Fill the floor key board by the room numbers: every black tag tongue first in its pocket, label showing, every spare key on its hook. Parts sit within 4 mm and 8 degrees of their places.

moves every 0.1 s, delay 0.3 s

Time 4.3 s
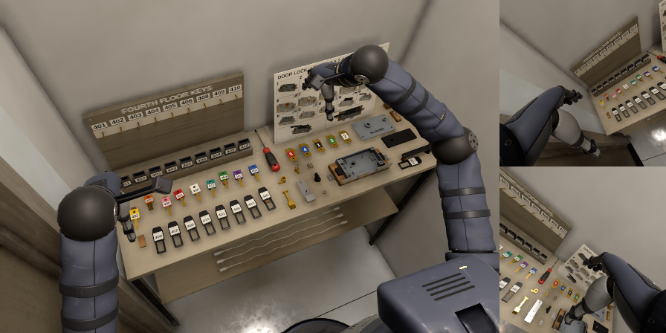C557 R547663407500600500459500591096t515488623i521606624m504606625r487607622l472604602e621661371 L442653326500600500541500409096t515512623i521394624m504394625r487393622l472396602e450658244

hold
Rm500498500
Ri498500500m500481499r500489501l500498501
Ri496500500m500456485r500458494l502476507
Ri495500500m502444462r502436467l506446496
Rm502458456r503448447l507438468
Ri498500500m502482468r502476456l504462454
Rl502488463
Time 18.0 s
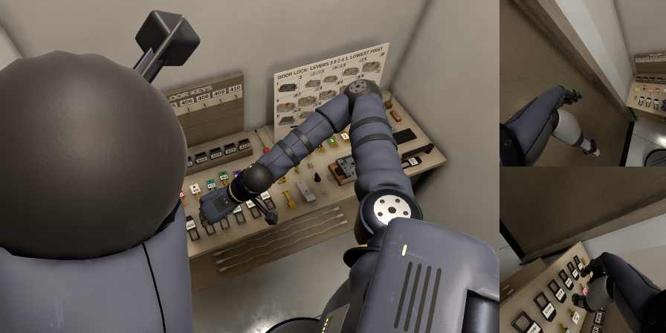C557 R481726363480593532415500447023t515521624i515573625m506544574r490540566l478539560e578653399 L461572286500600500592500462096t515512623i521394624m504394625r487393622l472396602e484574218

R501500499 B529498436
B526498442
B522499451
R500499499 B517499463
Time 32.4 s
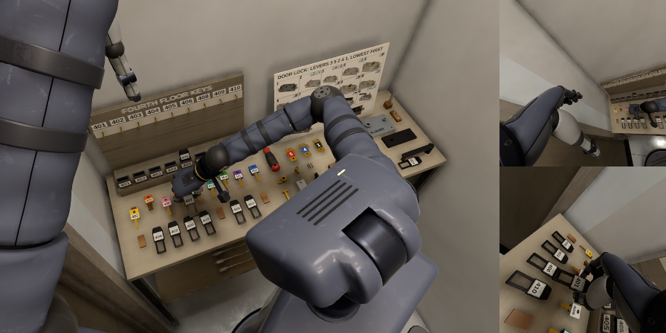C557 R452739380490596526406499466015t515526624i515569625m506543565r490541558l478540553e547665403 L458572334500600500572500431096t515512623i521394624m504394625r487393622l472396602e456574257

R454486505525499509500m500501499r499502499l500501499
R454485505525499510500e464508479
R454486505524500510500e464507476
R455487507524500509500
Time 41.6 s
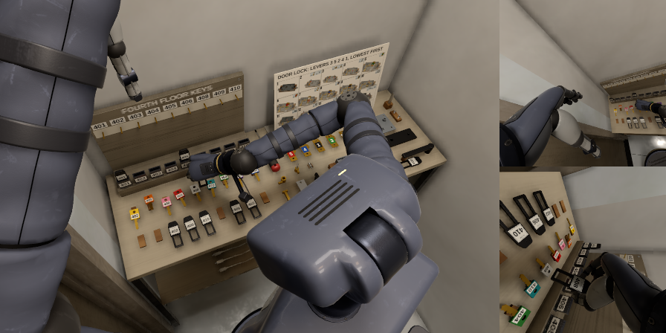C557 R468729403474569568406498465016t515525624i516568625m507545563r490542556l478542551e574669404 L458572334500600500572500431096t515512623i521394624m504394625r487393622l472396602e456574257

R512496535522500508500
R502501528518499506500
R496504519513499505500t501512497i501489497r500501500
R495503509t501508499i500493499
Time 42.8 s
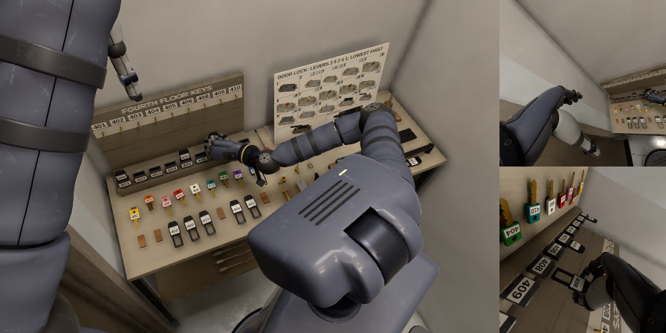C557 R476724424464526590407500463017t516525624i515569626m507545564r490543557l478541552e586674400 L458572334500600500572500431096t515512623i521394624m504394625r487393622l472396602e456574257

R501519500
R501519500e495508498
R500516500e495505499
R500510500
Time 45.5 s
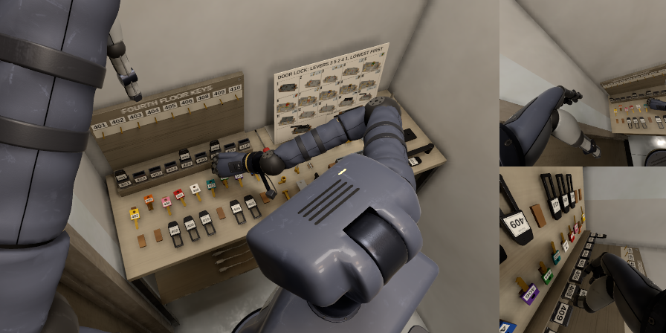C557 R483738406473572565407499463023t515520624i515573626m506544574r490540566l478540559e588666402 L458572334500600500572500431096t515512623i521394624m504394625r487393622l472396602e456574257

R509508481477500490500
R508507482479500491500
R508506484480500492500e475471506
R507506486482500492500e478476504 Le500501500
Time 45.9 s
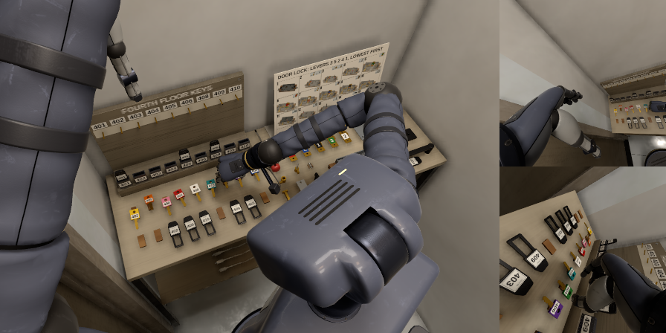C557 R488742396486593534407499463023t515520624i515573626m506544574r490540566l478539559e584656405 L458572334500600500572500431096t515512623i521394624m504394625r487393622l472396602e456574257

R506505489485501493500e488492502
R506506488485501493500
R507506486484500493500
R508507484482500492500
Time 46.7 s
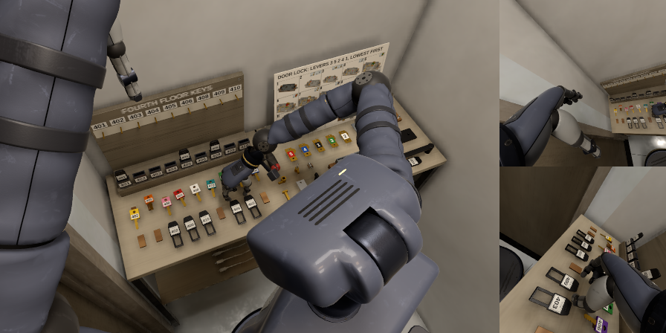C557 R495748382507598484407501463023t515520624i515573626m506544574r490540566l478539560e578656406 L458572334500600500572500431096t515512623i521394624m504394625r487393622l472396602e456574257

R500500499
hold
hold
hold
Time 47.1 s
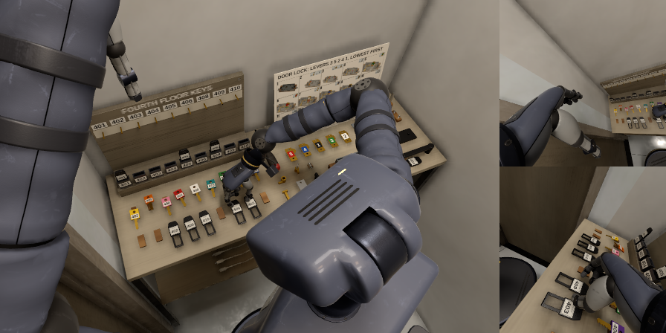C557 R496748380510597476407500463023t515520624i515573626m506544574r490540566l478539560e578658405 L458572334500600500572500431096t515512623i521394624m504394625r487393622l472396602e456574257

hold
R494511501
R489521501
R491523500
R496519500e490510499
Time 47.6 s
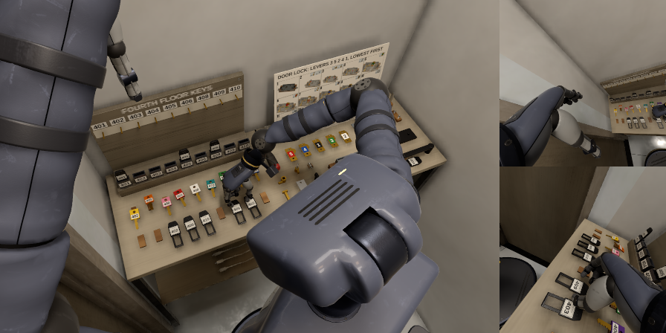C557 R495749380509597476407500463023t515520624i515573626m506544574r490540566l478539560e577659405 L458572334500600500572500431096t515512623i521394624m504394625r487393622l472396602e456574257

R499511500
hold
hold
hold
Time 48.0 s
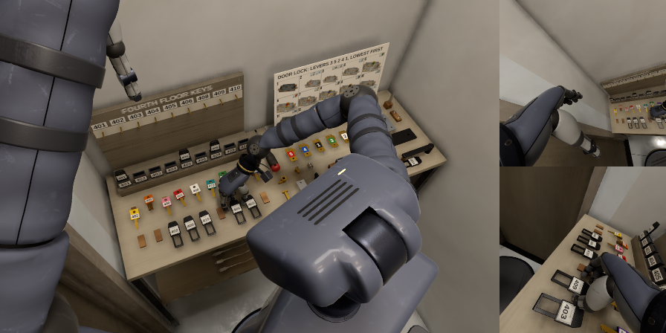C557 R492758380510597476407500463023t515520624i515573626m506544574r490540566l478539560e572664405 L457572334500600500572500431096t515512623i521394624m504394625r487393622l472396602e456574257

Rt500504500i500494500
Rt500505500
Ri500493500
Rt499501500
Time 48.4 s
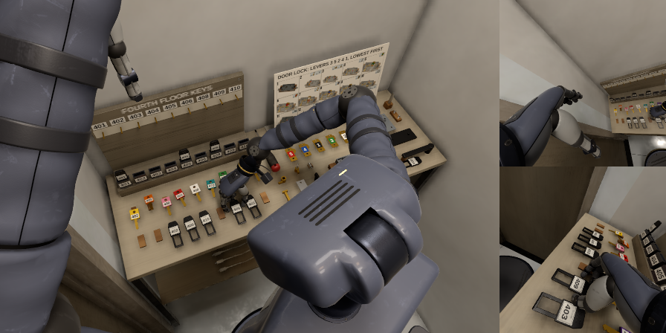C557 R492758380510597476407500463023t515520624i515573626m506544574r490540566l478539560e572664405 L458572334500600500572500431096t515512623i521394624m504394625r487393622l472396602e456574257

Rt500505499i501493498m500500499r500500499
Rt500511498i501488497m500500497r500500497l501501498
R500498500t501516496i502485495
R500488501m500500497r500500497l501501497
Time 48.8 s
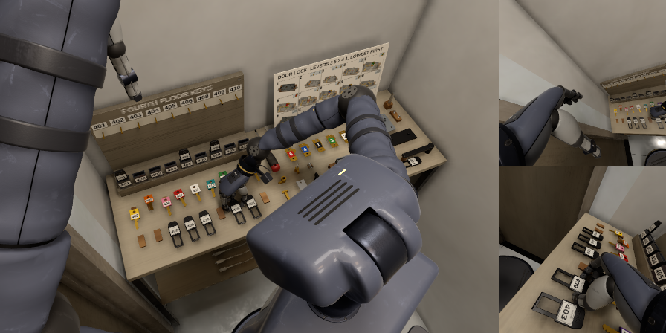C557 R492758380510597476407500463018t515523625i515568626m506544574r490540566l478539560e572664405 L458572334500600500572500431096t515512623i521394624m504394625r487393622l472396602e456574257

R500478502502500501500t502516496i502485496m500500497r500500497l501500497
R500474508509500503500m500500497
R501475515516500506500m500500497r500500497l500500498
R500478518519500508500e513474501
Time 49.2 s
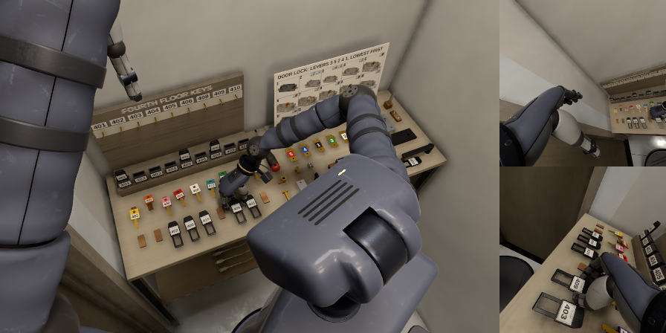C557 R492755381509597477407500463016t515524624i515567625m506544571r490540563l479540557e573661406 L458572334500600500572500431096t515512623i521394624m504394625r487393622l472396602e456574257

R500482519520500508500m500500497r500501497l500500498e516483499
R500485518520500508500e520495497
R500486518520500508500m500500497r500501498l500501498e523504496
R500486519520500509500e523509495
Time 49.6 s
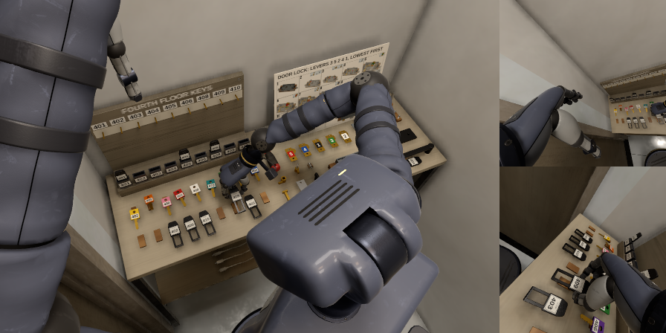C557 R492745388500600500407500463016t516524624i515567626m506544567r490540560l479540554e579651406 L458572334500600500572500431096t515512623i521394624m504394625r487393622l472396602e456574257

R500485521522500509500m500501498r500501498l500501498e524513494 Le501501501
R499484523524500510500
R499484524524500510500
R500485523524500510500t500515497m500500499r499502499l500501499
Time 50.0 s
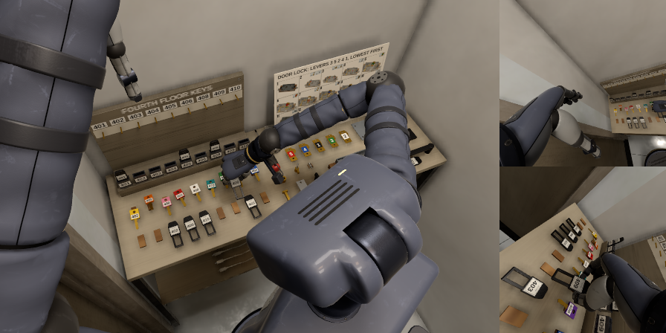C557 R492738397488595529407500463016t516524624i515567626m506544564r490541558l478541552e589654404 L458572334500600500572500431096t515512623i521394624m504394625r487393622l472396602e456574258

R499484523525500510500
R499485524525500510500
R499485524524499510500
R498487525524499509500
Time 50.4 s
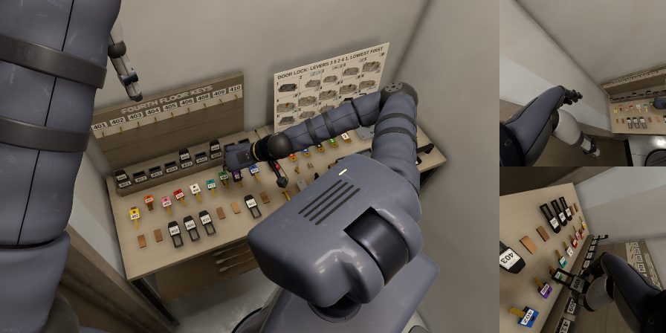C557 R491731408477577560407500464017t515524624i515567626m506545563r490543556l478541551e597660400 L458572334500600500572500431096t515512623i521394624m504394625r487393622l472396602e456574257

R496491527524500509500
R493496527522500509500
R492502522517500507500e492514500
R494504516511500505500e491509501
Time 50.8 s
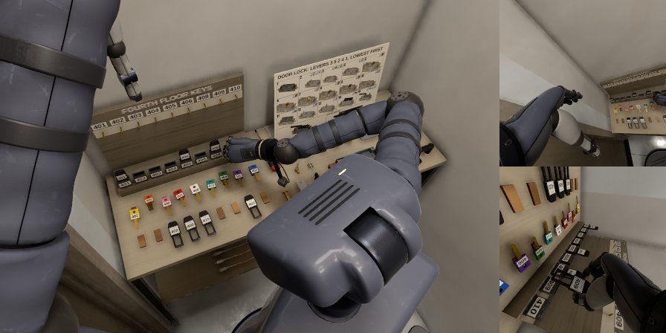C557 R490724420468548582407500463017t515524625i515567626m506545563r490543556l478542550e599665398 L458572334500600500572500431096t515512623i521394624m504394625r487393622l472396602e456574257

Re496505500
R499500502
hold
R500499499501500500500
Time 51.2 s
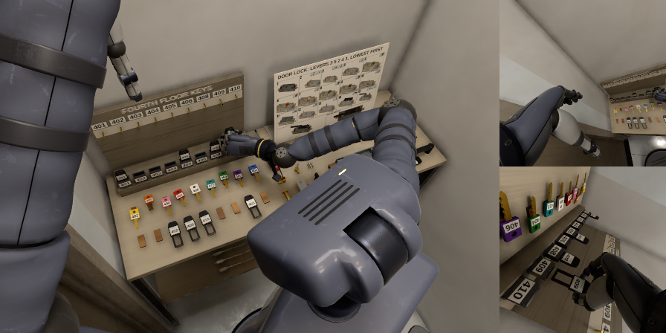C557 R488724429465526590407500464017t515524625i515567626m506545563r490543556l478542550e597670398 L458572334500600500572500431096t515512623i521394624m504394625r487393622l472396602e456574257

hold
hold
R499506500499500500500
R499512499498500501500t502516496
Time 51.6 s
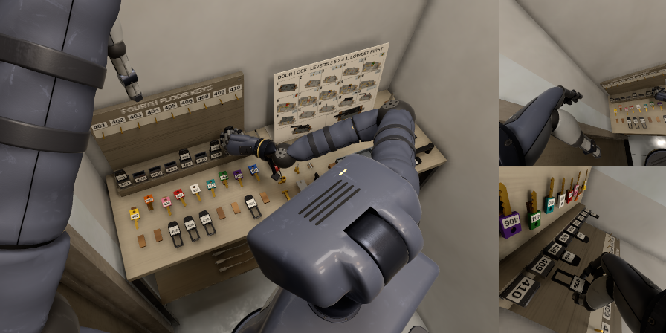C557 R488724429465526590407500464017t515524625i515567626m506545563r490543556l478542550e597670398 L458572334500600500572500431096t515512623i521394624m504394625r487393622l472396602e456574257

R500517499
R500519500
R500519500
R500518499
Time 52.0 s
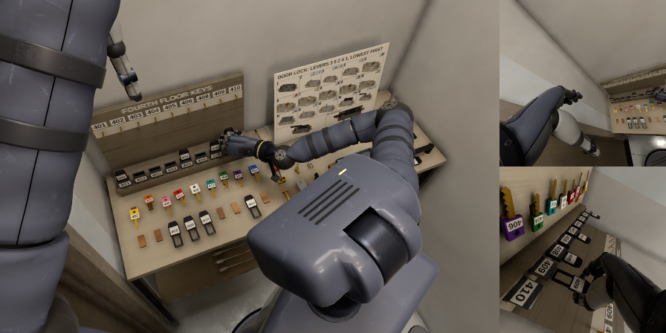C557 R487727428465527590407499464017t515524624i515567626m506545563r490543556l478542550e595672398 L458572334500600500572500431096t515512623i521394624m504394625r487393622l472396602e456574257

R500511500
hold
hold
hold
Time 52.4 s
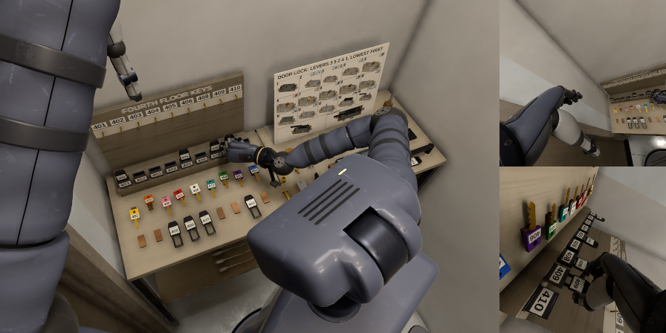C557 R487735428465527590407499464016t515524624i515567626m506545563r490543556l478542550e593676397 L458572334500600500572500431096t515512623i521394624m504394625r487393622l472396602e456574257

Rt500508498i501492498
Rt499500500i500499500
Rt500498500i500502500
Rt500498500i500503500
Rt500497500i500504500
Rt500496500i500504500
Rt500498500m500499503r500498502l500499502
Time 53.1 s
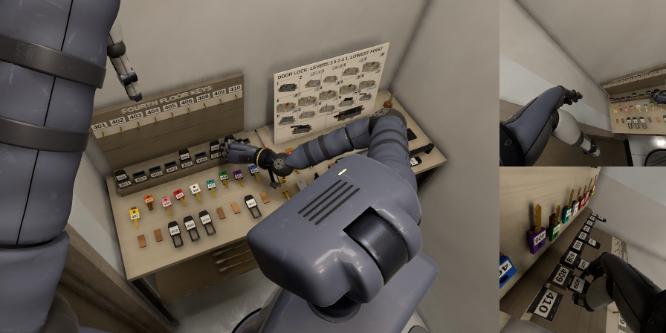C557 R487735429465527590407499464019t515522625i515569626m506545563r490543556l478542550e593676397 L458572334500600500572500431096t515512623i521394624m504394625r487393622l472396602e456574257

Rt501500500m500499507r500499504l500499503
Rt500501500m500498507r500498507l501498506
Rt500501500m500500506l501499503
R502499494m500500505r500499503
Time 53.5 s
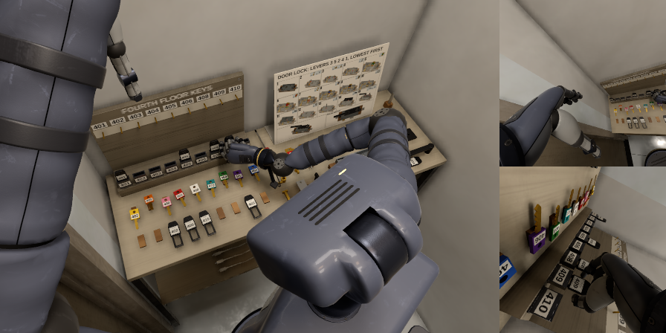C557 R487735429465527590407499464024t515519625i515573626m506544564r490542557l478541551e593676397 L458572334500600500572500431096t515512623i521394624m504394625r487393622l472396602e456574257

R507499484m500501503r500500502l500500502
R510499479495500498500m500500502r500500502
R510500478487499494500m500500502e509485502
R509500481481499491500r500500502l501500502e508479504
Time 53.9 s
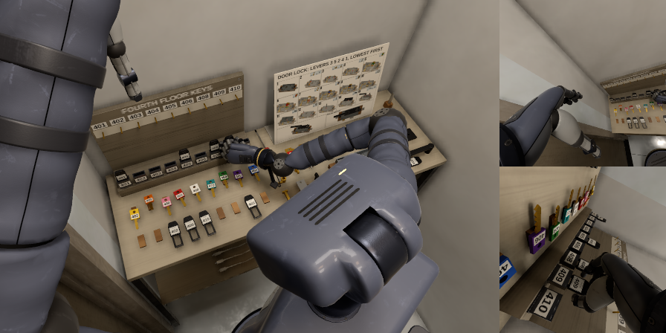C557 R488735427465527590407499464023t515520625i515573626m506543572r490541562l478540555e595676397 L458572334500600500572500431096t515512623i521394624m504394625r487393622l472396602e456574257

R509501483478499490500e507478504
R508503483476499489500
R508503483475499489500l500499501
R510504481475499489500
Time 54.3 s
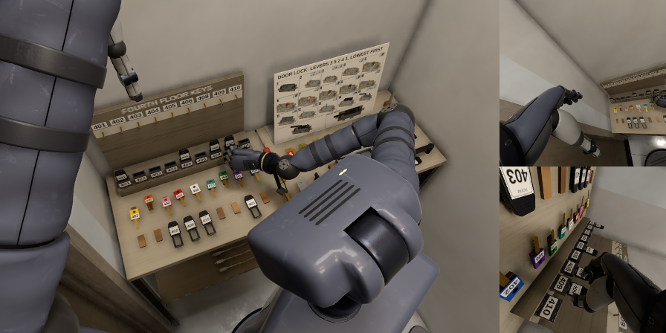C557 R492736418467548582407500463023t515520625i515574626m506543574r490541565l478540558e598669398 L458572334500600500572500431096t515512623i521394624m504394625r487393622l472396602e456574257

R510506480476499489500
R510507480476499489500
R509507480476500489500
R508506482479500490500e480472509
